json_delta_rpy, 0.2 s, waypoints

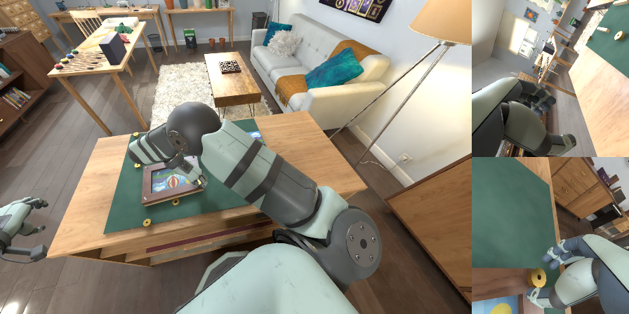R 441 -82 71, 0 -1 -100, -86 -52 1, 39, tips 13 14 105, 20 65 105, 5 65 105, -8 34 55. L 523 329 158, 41 10 -91, -89 27 -37, 47, tips 12 -10 104, 17 -69 105, 3 -69 105, -11 -69 102. Base. Head -34 52. Camera 117 -39 600, 51 -34 -79, -56 -83 0

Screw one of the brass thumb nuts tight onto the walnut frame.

{"right": {"position": {"x": -0.1, "y": 0.8, "z": -11.5}, "grip": 0.37, "thumb": {"thumb_x": 0.0, "thumb_y": 6.0, "thumb_z": 0.0}, "index": {"index_x": 0.0, "index_y": -5.0, "index_z": 0.0}, "middle": {"middle_x": 1.0, "middle_y": -5.0, "middle_z": 0.0}, "ring": {"ring_x": 0.0, "ring_y": 0.0, "ring_z": 0.1}}, "left": {"position": {"x": 0.2, "y": -0.1, "z": 0.0}, "grip": 0.59, "thumb": {"thumb_x": 0.1, "thumb_y": 0.8, "thumb_z": 0.7}, "index": {"index_x": 0.0, "index_y": -0.3, "index_z": 0.0}, "middle": {"middle_x": -0.1, "middle_y": -0.2, "middle_z": 0.6}, "ring": {"ring_x": 0.0, "ring_y": -0.1, "ring_z": 0.0}}}
